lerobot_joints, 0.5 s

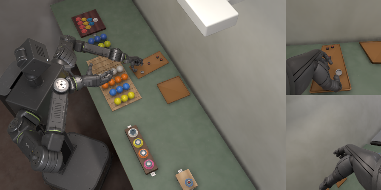R joints 119 29 -69 129 -116 62 -26, 346 113 585, 2 96 -28, 100 -3 -4, 81, tips 13 -10 103, 18 89 104, 3 90 105, -11 90 102, -24 88 86. L joints -46 42 32 113 21 -42 90, 345 531 46, 51 -20 -84, -36 -93 1, 21, tips 14 -16 90, 14 -63 91, 5 -37 63, -8 -34 55, -18 -33 50. Torso joints 818. Base. Camera 844 -605 1729, -21 48 -85, 94 34 -3
{"right_j1.pos": 118.6, "right_j2.pos": 28.8, "right_j3.pos": -68.5, "right_j4.pos": 128.8, "right_j5.pos": -116.4, "right_j6.pos": 62.0, "right_j7.pos": -26.4, "right_grip.pos": 100, "right_thumb_x.pos": 12.5, "right_thumb_y.pos": -10.3, "right_thumb_z.pos": 103.3, "right_index_x.pos": 17.8, "right_index_y.pos": 89.0, "right_index_z.pos": 104.3, "right_middle_x.pos": 3.3, "right_middle_y.pos": 89.6, "right_middle_z.pos": 105.3, "right_ring_x.pos": -10.6, "right_ring_y.pos": 89.9, "right_ring_z.pos": 102.2, "right_little_x.pos": -23.6, "right_little_y.pos": 87.9, "right_little_z.pos": 85.8, "left_j1.pos": -46.1, "left_j2.pos": 41.6, "left_j3.pos": 31.8, "left_j4.pos": 112.8, "left_j5.pos": 21.1, "left_j6.pos": -41.7, "left_j7.pos": 89.9, "left_grip.pos": 27, "left_thumb_x.pos": 13.7, "left_thumb_y.pos": -15.6, "left_thumb_z.pos": 90.4, "left_index_x.pos": 13.5, "left_index_y.pos": -62.6, "left_index_z.pos": 91.4, "left_middle_x.pos": 4.7, "left_middle_y.pos": -36.7, "left_middle_z.pos": 62.7, "left_ring_x.pos": -8.5, "left_ring_y.pos": -33.6, "left_ring_z.pos": 55.4, "left_little_x.pos": -17.9, "left_little_y.pos": -32.7, "left_little_z.pos": 50.2, "t1.pos": 818.2, "forward.pos": 0.0, "left.pos": 0.0, "turn_left.pos": 0.0}

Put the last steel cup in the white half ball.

{"right_j1.pos": 118.5, "right_j2.pos": 28.9, "right_j3.pos": -68.5, "right_j4.pos": 128.9, "right_j5.pos": -116.4, "right_j6.pos": 62.0, "right_j7.pos": -26.3, "right_grip.pos": 100, "right_thumb_x.pos": 12.5, "right_thumb_y.pos": -10.3, "right_thumb_z.pos": 103.3, "right_index_x.pos": 17.8, "right_index_y.pos": 89.0, "right_index_z.pos": 104.3, "right_middle_x.pos": 3.3, "right_middle_y.pos": 89.6, "right_middle_z.pos": 105.3, "right_ring_x.pos": -10.6, "right_ring_y.pos": 89.9, "right_ring_z.pos": 102.2, "right_little_x.pos": -23.6, "right_little_y.pos": 87.8, "right_little_z.pos": 85.8, "left_j1.pos": -45.4, "left_j2.pos": 40.7, "left_j3.pos": 30.3, "left_j4.pos": 108.9, "left_j5.pos": 19.5, "left_j6.pos": -38.1, "left_j7.pos": 89.9, "left_grip.pos": 27, "left_thumb_x.pos": 13.2, "left_thumb_y.pos": -16.0, "left_thumb_z.pos": 90.8, "left_index_x.pos": 13.9, "left_index_y.pos": -63.0, "left_index_z.pos": 92.1, "left_middle_x.pos": 5.2, "left_middle_y.pos": -36.7, "left_middle_z.pos": 62.2, "left_ring_x.pos": -8.5, "left_ring_y.pos": -33.6, "left_ring_z.pos": 55.5, "left_little_x.pos": -17.6, "left_little_y.pos": -32.7, "left_little_z.pos": 50.3, "t1.pos": 818.5, "forward.pos": -0.1, "left.pos": 0.0, "turn_left.pos": 0.0}
